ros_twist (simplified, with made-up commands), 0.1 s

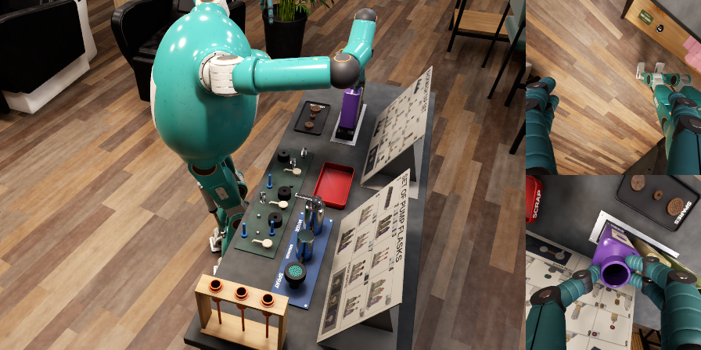R 481 -84 1032, 0 3 -100, -3 100 3, 26, tips 0 -22 145, 12 21 146, -12 22 146. L 267 429 1086, -1 -1 -100, 0 -100 1, 126, tips 0 75 145, 12 -74 147, -12 -74 147. Base. Camera -79 -1364 1866, 13 72 -69, 98 -18 0

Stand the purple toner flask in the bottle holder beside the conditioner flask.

right_twist: {linear: {x: 0.002, y: 0.001, z: -0.007}, angular: {x: 0.00, y: 0.00, z: 0.00}}
right_gripper: {position: 0.011}
right_thumb: {thumb_x: 0.000, thumb_y: 0.000, thumb_z: 0.000}
right_index: {index_x: 0.000, index_y: 0.000, index_z: 0.000}
right_middle: {middle_x: 0.000, middle_y: 0.000, middle_z: 0.000}
left_twist: {linear: {x: 0.000, y: 0.000, z: 0.000}, angular: {x: 0.00, y: 0.00, z: 0.00}}
left_gripper: {position: 0.126}
left_thumb: {thumb_x: 0.000, thumb_y: 0.000, thumb_z: 0.000}
left_index: {index_x: 0.000, index_y: 0.000, index_z: 0.000}
left_middle: {middle_x: 0.000, middle_y: 0.000, middle_z: 0.000}
cmd_vel: {linear: {x: 0.000, y: 0.000}, angular: {z: 0.00}}
